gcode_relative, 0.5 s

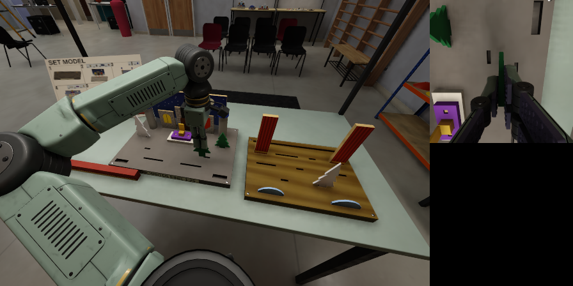R 631 -67 96, 0 0 -100, -91 42 0, 5. Base. Camera 237 -19 468, 70 -17 -69, -23 -97 0

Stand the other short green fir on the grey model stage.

G91 G1 X58.5 Y101.2 Z0.3 A0.0 B0.0 C0.0 S0.0
